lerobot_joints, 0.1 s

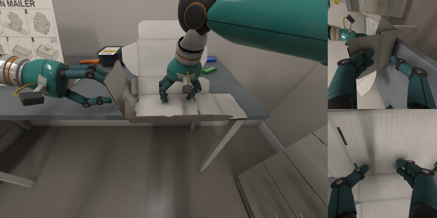R joints 62 30 -56 95 45 -88 -24, 490 -48 781, 25 5 -97, -4 100 4, 64, tips 0 -41 145, 12 39 147, -12 41 147. L joints 19 46 -13 105 96 -59 -63, 434 155 839, 24 -84 -48, -9 48 -87, 37, tips 0 27 146, 12 -26 147, -12 -27 146. Torso joints 467. Base. Head 0 45. Camera 188 0 1019, 71 0 -70, 0 -100 0
{"right_j1.pos": 61.9, "right_j2.pos": 30.1, "right_j3.pos": -56.3, "right_j4.pos": 95.1, "right_j5.pos": 45.1, "right_j6.pos": -87.6, "right_j7.pos": -24.5, "right_grip.pos": 50, "right_thumb_x.pos": 0.0, "right_thumb_y.pos": -40.7, "right_thumb_z.pos": 145.4, "right_index_x.pos": 11.5, "right_index_y.pos": 39.5, "right_index_z.pos": 146.6, "right_middle_x.pos": -11.5, "right_middle_y.pos": 40.6, "right_middle_z.pos": 146.6, "left_j1.pos": 19.1, "left_j2.pos": 45.9, "left_j3.pos": -13.2, "left_j4.pos": 105.1, "left_j5.pos": 95.9, "left_j6.pos": -58.9, "left_j7.pos": -62.6, "left_grip.pos": 29, "left_thumb_x.pos": 0.0, "left_thumb_y.pos": 27.4, "left_thumb_z.pos": 145.6, "left_index_x.pos": 11.5, "left_index_y.pos": -26.3, "left_index_z.pos": 146.9, "left_middle_x.pos": -11.5, "left_middle_y.pos": -27.1, "left_middle_z.pos": 146.1, "t1.pos": 467.0, "forward.pos": 0.0, "left.pos": 0.0, "turn_left.pos": 0.0, "pan.pos": 0.0, "tilt.pos": 44.9}

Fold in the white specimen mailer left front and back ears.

{"right_j1.pos": 61.3, "right_j2.pos": 29.9, "right_j3.pos": -57.0, "right_j4.pos": 94.3, "right_j5.pos": 44.6, "right_j6.pos": -86.6, "right_j7.pos": -24.8, "right_grip.pos": 39, "right_thumb_x.pos": 0.0, "right_thumb_y.pos": -35.9, "right_thumb_z.pos": 145.5, "right_index_x.pos": 11.5, "right_index_y.pos": 37.1, "right_index_z.pos": 147.6, "right_middle_x.pos": -11.5, "right_middle_y.pos": 41.0, "right_middle_z.pos": 146.6, "left_j1.pos": 10.6, "left_j2.pos": 45.4, "left_j3.pos": -9.6, "left_j4.pos": 108.4, "left_j5.pos": 98.1, "left_j6.pos": -53.0, "left_j7.pos": -46.0, "left_grip.pos": 30, "left_thumb_x.pos": 0.0, "left_thumb_y.pos": 27.6, "left_thumb_z.pos": 145.7, "left_index_x.pos": 11.5, "left_index_y.pos": -28.3, "left_index_z.pos": 147.5, "left_middle_x.pos": -11.5, "left_middle_y.pos": -27.0, "left_middle_z.pos": 146.2, "t1.pos": 466.0, "forward.pos": 0.0, "left.pos": 0.0, "turn_left.pos": 0.0, "pan.pos": -0.1, "tilt.pos": 44.8}
